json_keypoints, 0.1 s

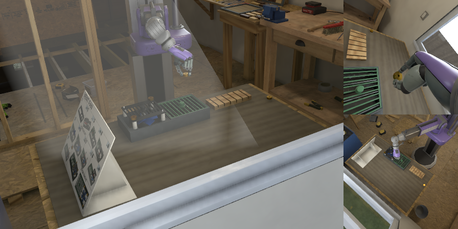R 740 -16 257, 6 1 -100, 50 86 4, 4, tips 16 28 122, 16 63 122, 7 33 70, -8 28 64, -17 31 56. Base. Camera 2174 -436 870, -85 20 -48, 27 96 -7
{"arm": {"points": [733.0, -17.2, 377.3, 734.1, -26.7, 257.0, 746.4, -5.6, 258.0], "thumb": [16.4, 28.4, 122.2], "index": [15.7, 63.1, 122.4], "middle": [6.8, 32.7, 70.0], "ring": [-7.8, 28.5, 64.1], "little": [-17.1, 31.0, 56.5]}, "base": [0.0, 0.0, 0.000]}

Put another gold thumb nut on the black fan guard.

{"arm": {"points": [760.6, -78.9, 375.6, 771.4, -90.1, 256.2, 778.2, -71.3, 256.8], "thumb": [17.9, 43.5, 117.8], "index": [17.3, 52.1, 119.4], "middle": [6.8, 32.9, 69.8], "ring": [-8.1, 28.6, 63.5], "little": [-16.6, 31.1, 57.2]}, "base": [0.1, 0.1, 0.000]}
